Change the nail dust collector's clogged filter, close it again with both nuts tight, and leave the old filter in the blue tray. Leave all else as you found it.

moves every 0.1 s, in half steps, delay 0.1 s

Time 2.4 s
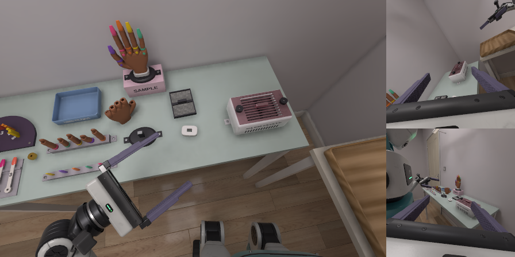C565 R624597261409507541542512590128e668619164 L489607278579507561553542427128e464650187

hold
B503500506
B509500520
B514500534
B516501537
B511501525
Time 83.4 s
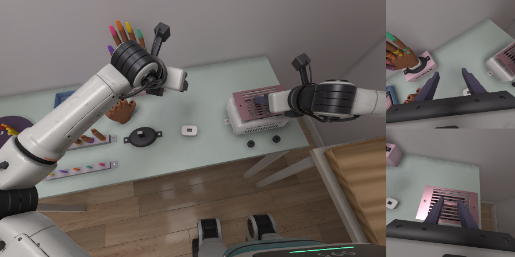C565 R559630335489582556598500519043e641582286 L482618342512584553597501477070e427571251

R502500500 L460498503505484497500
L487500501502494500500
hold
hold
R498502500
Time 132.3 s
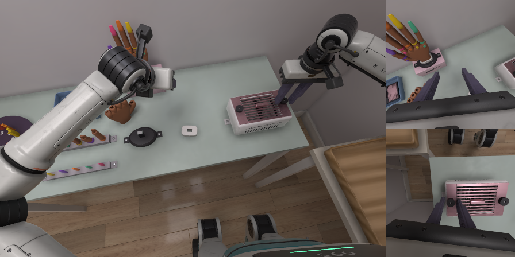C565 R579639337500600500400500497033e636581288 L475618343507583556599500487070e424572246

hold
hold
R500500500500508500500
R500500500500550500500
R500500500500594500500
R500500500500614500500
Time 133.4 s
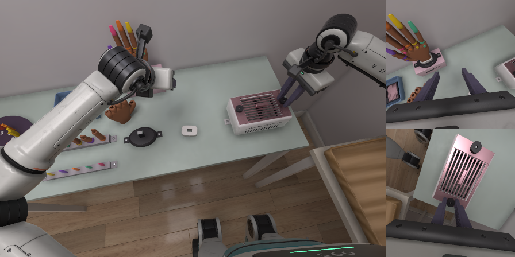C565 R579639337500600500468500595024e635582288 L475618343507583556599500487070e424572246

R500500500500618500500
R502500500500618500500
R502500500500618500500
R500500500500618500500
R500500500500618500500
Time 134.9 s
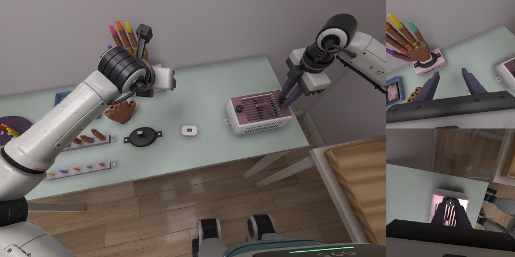C565 R579639337500600500510500401024e634586288 L475618343507583556599500487070e424572246

hold
hold
R500500500500500500500
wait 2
R500500500500450500500
R502500500500400500500
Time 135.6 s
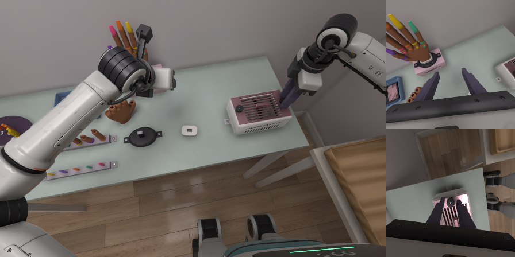C565 R579639337500600500480500402036e634587288 L475618343507583556599500487070e424572246

R502500500500384500500
R500500500500382500500
R498500500500382500500
R500500500502382500500
R500500500502382500500
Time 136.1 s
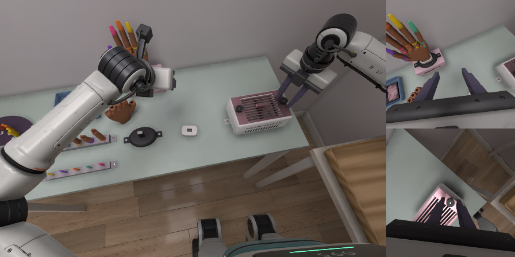C565 R579639337500600499575499433036e634585288 L475618343507583556599500487070e424572246

R500500500500384500500
R500500500498384500500
R500500500500382500500
R500500500500382500500
R500500500500382500500
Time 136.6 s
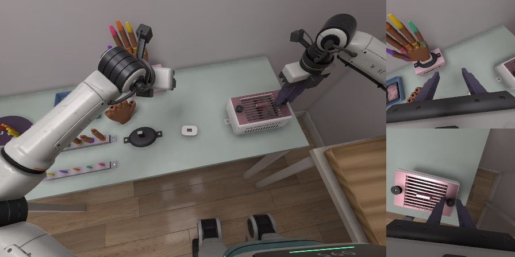C565 R579639337500600500593500538036e635584288 L475618343507583556599500487070e424572246

R500500500500382500500
R500500500500382500500
R500500500500382500500
R500500500500382500500
R500500500500384500500
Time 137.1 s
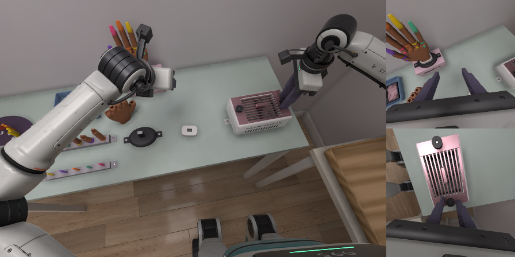C565 R579639337500600500506500600036e635582288 L475618343507583556599500487070e424572246

R500500500498384500500
R500500500498382500500
R500500500500382500500
R500500500500382500500
R500498500500382500500
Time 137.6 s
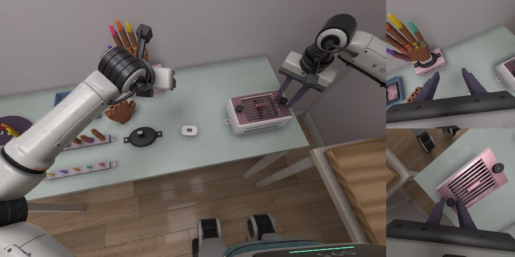C565 R579639337500600500413500549036e635582288 L475618343507583556599500487070e424572246

R500500500500382500500
R500500500500390500464
R500500500500432500500
hold
hold
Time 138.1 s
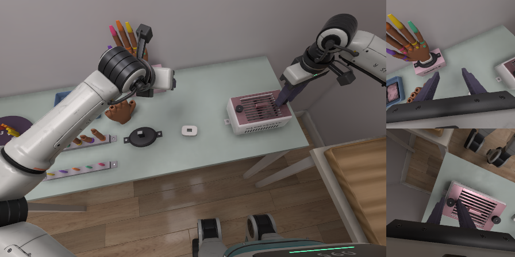C565 R579639337500600500410500456036e635581288 L475618343507583556599500487070e424572246

R500500500500500500500
hold
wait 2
R500500500500550500500
R500500500500600500500
R500500500500616500500
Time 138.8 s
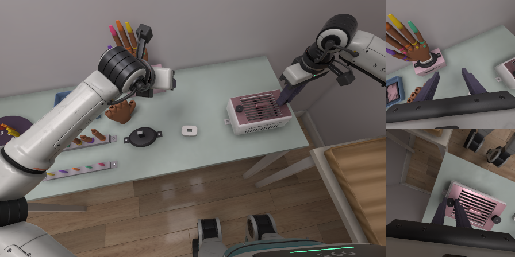C565 R579639337500600500405500469023e635581288 L475618343507583556599500487070e424572246

R500500500500618500500
R502500500500618500500
R502500500500618500500
R502500500500618500500
R502500500500618500500
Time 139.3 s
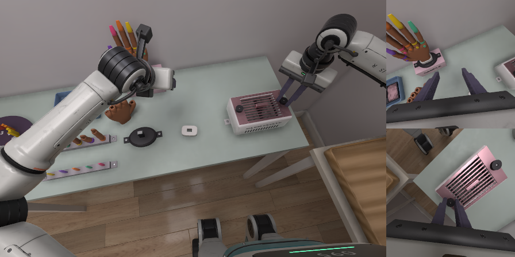C565 R579639337500600500430500572023e635582288 L475618343507583556599500487070e424572246

R502500500500618500500
R502500500500618500500
R502500500500618500500
R502500500500618500500
R502500500500618500500
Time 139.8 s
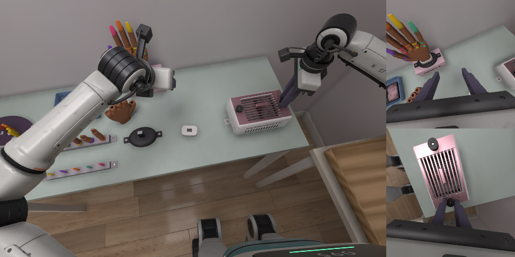C565 R579639337500600500534501594023e635583288 L475618343507583556599500487070e424572246

R502500500500620498500
R502500500500620498500
R502500500500618498500
R502500500500618498500
R500500500500618498500
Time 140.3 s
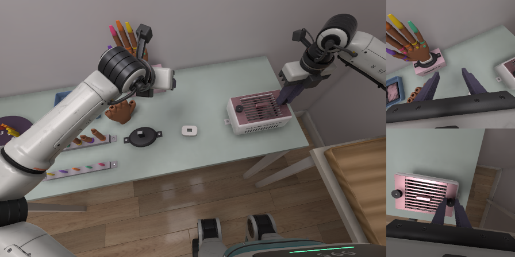C565 R579639337500600500600500509023e635584288 L475618343507583556599500487070e424572246

R500500500500618500500
R500500500500620500500
R500500500500622500500
R500500500500622500500
R500500500500622500500
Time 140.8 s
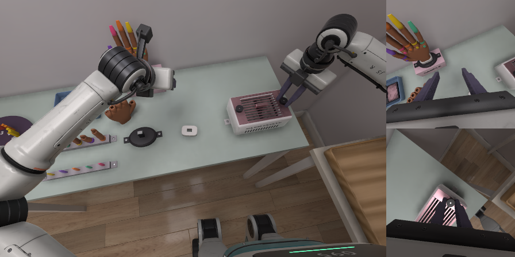C565 R579639337500600500553500415026e635585288 L475618343507583556599500487070e424572246

R500500500500612500500
R498500500500570500500
R500500500500526500500
hold
hold
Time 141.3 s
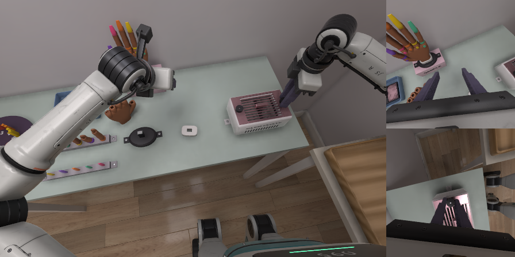C565 R579639337500600500480500402025e634586288 L475618343507583556599500487070e424572246

R500500500500502500517
hold
hold
hold
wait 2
R500488500
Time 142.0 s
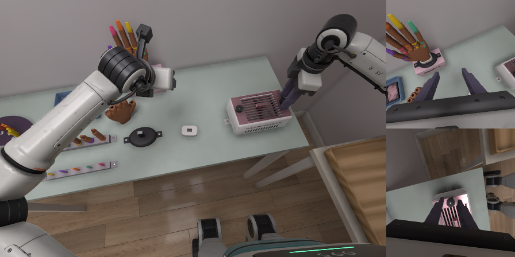C565 R579639337500600500479500402042e634586288 L475618343507583556599500487070e424572246

R500466500500498500500
R505448497506480501500
R516444493514450501500e537464490
R525448491519428498500e549468484
R525458489520420494500e550480481
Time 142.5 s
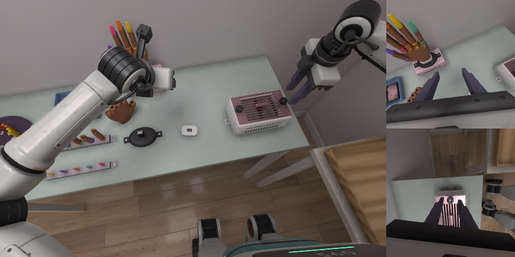C565 R582628336499600507505507400042e638581287 L475618343507583556599500487070e424572246

R525466489523418491538e548486478
R525468489523418489500e551490475
R527466490522418485500e547488474
R527464490523418481500
R525468489524418477500
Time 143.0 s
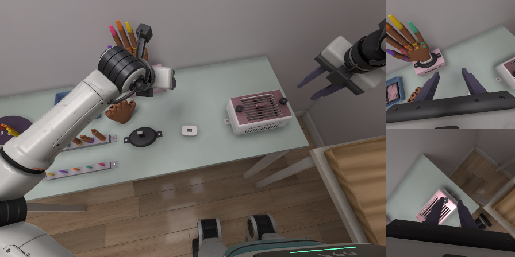C565 R589618333497596527575520437048e652577280 L475617343507583556599500487070e424571246

R525466491524420475500
R525466489525424473500
R525466489525426471500
R518474492520444476500
R509488496509474488500
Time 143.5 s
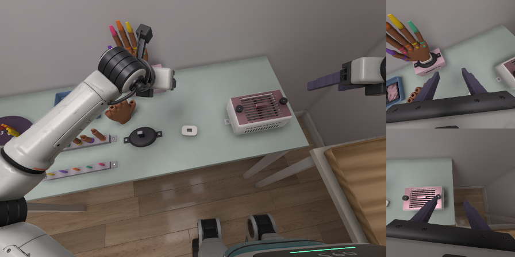C565 R595608330494588546600503506080e663574271 L475618343507583556599500487070e424571246

R502498500501494496500
hold
hold
hold
hold
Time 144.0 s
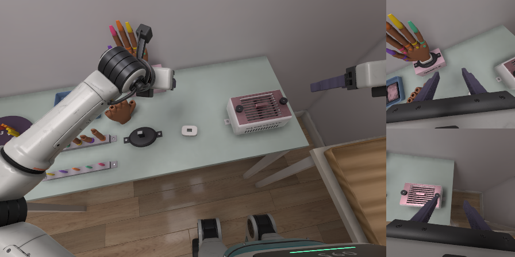C565 R596608330494588548599500513080e665574270 L475618343507583556599500487070e424571246

hold
hold
hold
hold
hold
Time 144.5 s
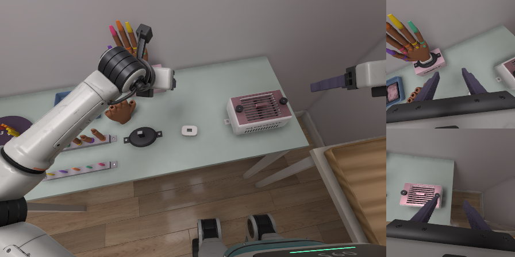C565 R596608330494588548599500513080e665574270 L475618343507583556599500487070e424571246

done
